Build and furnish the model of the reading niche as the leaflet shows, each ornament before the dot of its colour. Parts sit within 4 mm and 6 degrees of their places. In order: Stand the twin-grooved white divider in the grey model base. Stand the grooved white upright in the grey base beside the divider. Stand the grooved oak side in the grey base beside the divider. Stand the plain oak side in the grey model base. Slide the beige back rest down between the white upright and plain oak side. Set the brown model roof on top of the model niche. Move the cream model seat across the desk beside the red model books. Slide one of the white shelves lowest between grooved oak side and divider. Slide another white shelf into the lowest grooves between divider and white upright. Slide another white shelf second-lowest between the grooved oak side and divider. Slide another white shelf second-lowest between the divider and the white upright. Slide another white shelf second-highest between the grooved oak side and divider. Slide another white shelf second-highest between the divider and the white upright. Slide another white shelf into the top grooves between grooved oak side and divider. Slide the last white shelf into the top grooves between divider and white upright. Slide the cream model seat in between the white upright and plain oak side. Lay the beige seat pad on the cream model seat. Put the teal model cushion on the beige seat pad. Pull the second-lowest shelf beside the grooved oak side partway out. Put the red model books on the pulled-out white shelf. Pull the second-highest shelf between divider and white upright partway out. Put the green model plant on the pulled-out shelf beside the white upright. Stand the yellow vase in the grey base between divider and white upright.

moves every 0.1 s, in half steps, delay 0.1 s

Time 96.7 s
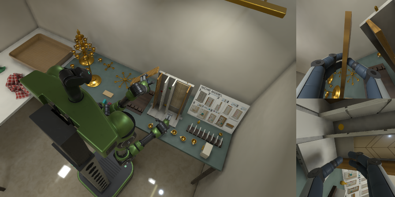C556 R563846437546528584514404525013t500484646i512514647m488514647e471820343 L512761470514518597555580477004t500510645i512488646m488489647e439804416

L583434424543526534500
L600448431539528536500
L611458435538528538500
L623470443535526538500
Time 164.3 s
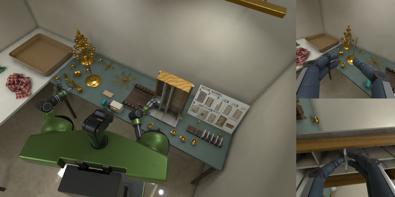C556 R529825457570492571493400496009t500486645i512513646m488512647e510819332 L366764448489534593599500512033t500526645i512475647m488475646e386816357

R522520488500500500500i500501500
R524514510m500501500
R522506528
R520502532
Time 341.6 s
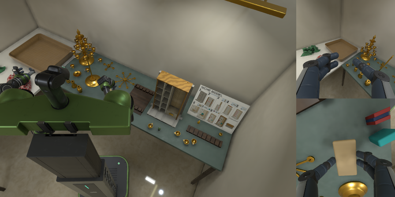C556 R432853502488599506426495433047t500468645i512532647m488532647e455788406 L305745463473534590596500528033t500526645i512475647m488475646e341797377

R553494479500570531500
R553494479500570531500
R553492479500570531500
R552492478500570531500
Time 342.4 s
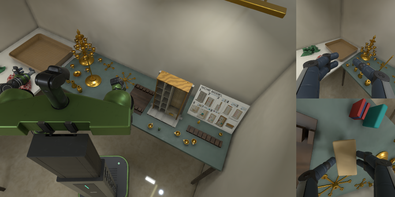C556 R449850496465589528409461510047t500468645i512532647m488532647e467794396 L305745463473534590596500528033t500526645i512475647m488475646e341797377

R551490475498570529500
R551490475500572531500
R550490472500572531500
R551490471499570528500
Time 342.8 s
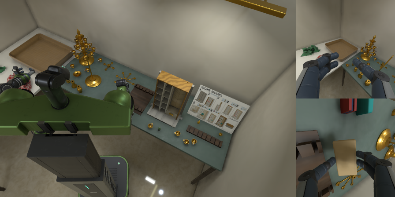C556 R457849492464583542428447544047t500468645i512532647m488532647e470797389 L305745463473534590596500528033t500526645i512475647m488475646e341797377

R552490469499570528500
R553492467498570529500
R553492467498570529500
R555490466496570528500
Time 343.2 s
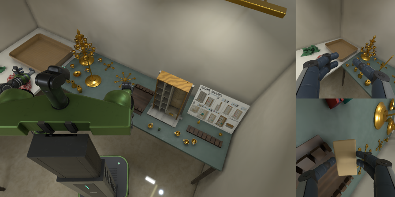C556 R464847489470579554455439565047t500468645i512532647m488532647e472798384 L305745463473534590596500528033t500526645i512475647m488475646e341797377

R557492462496570528500
R556492460496572528500
R557492458496572528500
R558492456496572528500
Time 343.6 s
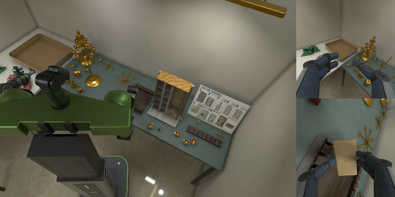C556 R475846482482576563501436577047t500468645i512532647m488532647e474800374 L305745463473534590596500528033t500526645i512475647m488475646e341797377

R561494456496570528500
R562496454495570527500
R563496452495572527500
R563496452496572526500
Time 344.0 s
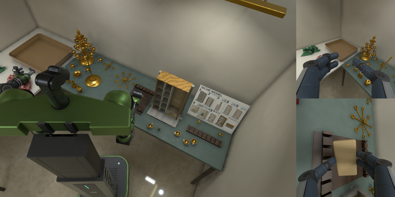C556 R485845475497576565541441570047t500468645i512532647m488532647e473801367 L305745463473534590596500528033t500526645i512475647m488475646e341797377

R562498449497572527500
R563498448499572525500
R566498447499572525500
R567498445497572524500
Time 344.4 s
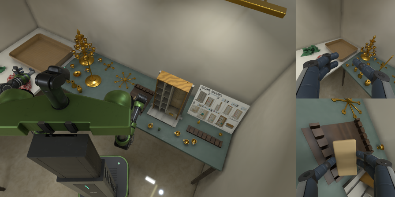C556 R495845468510577563570450550047t500468645i512532647m488532647e472801362 L305745463473534590596500528033t500526645i512475647m488475646e341797377

R566498447499572525500
R564500446499572525500
R563500448499572525500
R563500448500572523500
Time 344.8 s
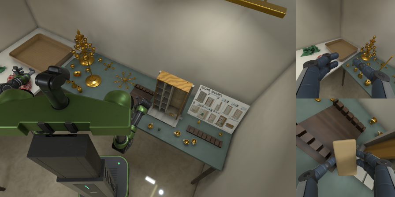C556 R507845459524581553592464513047t500468645i512532647m488532647e468800355 L305745463473534590596500528033t500526645i512475647m488475646e341797377

R563500448500574523500
R563500448501574524500
R562500449501574524500
R561500451502572523500
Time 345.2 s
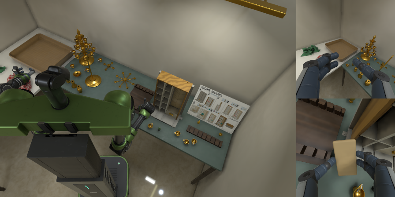C556 R517845451532585542594475478047t500468645i512532647m488532647e466800353 L305745463473534590596500528033t500526645i512475647m488475646e341797377

R559500454504572524500
R558500456504572524500
R557498458506572525500
R558496461506572525500
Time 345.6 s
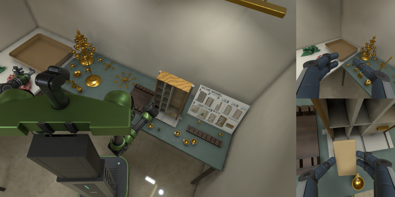C556 R527845443535589530580489441047t500468645i512532647m488532647e463800353 L305745463473534590596500528033t500526645i512475647m488475646e341797377

R557496462508572524500
R558494468510572525500
R557494470513570525500
R558490475515570526500
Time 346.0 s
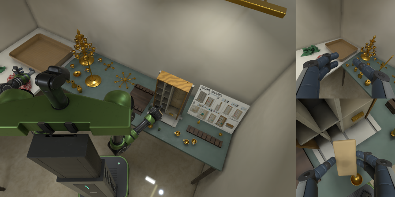C556 R536845437531593520550501413047t500468645i512532647m488532647e463800354 L305745463473534590596500528033t500526645i512475647m488475646e341797377

R558490479516570527500
R562486484517570525500
R564484488519568526500
R566482492522568525500
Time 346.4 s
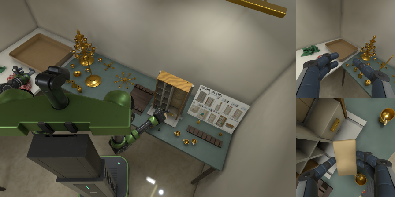C556 R547843434523596517506516401047t500468645i512532647m488532647e465800358 L305745463473534590596500528033t500526645i512475647m488475646e341797377

R567480499525566525500
R568480507526562523500
R563484513523550519500
R554488520519536514500
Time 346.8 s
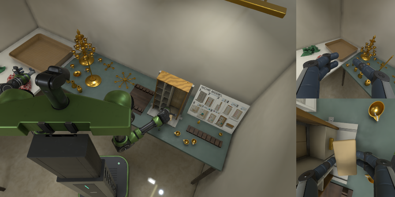C556 R558840434516596522467527409047t500468645i512532647m488532647e471801361 L305745463473534590596500528033t500526645i512475647m488475646e341797377

R536494518512522507500
R520496513
R507498507
R503498502
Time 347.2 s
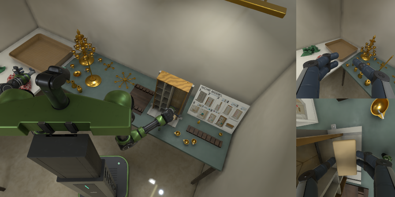C556 R564840437515595527455531416047t500468645i512532647m488532647e474801363 L305745463473534590596500528033t500526645i512475647m488475646e341797377

hold
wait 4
R498500499
R497500498
hold
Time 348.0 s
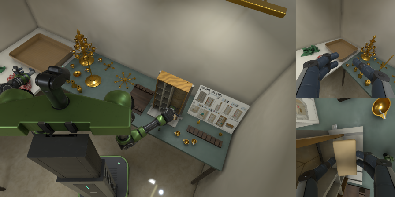C556 R564840438515595527455531416047t500468645i512532647m488532647e474801363 L305745463473534590596500528033t500526645i512475647m488475646e341797377

Rt500512498i500488497m500488497
hold
hold
R507500507498500503500
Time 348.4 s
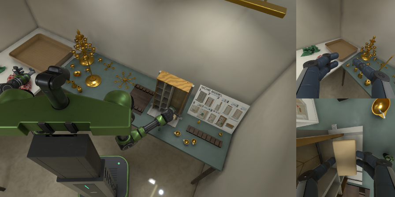C556 R563840437515595527455531416047t500468645i512532646m488532646e474801363 L305745463473534590596500528033t500526645i512475647m488475646e341797377

R515502517497500505500
R522502528
R523504535
R522502537
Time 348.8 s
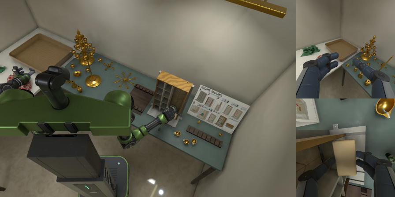C556 R566840441513596525454528416047t500467645i512531646m488531646e479800366 L305745463473534590596500528033t500526645i512475647m488475646e341797377

R520502536
R515502526
R509502515
hold
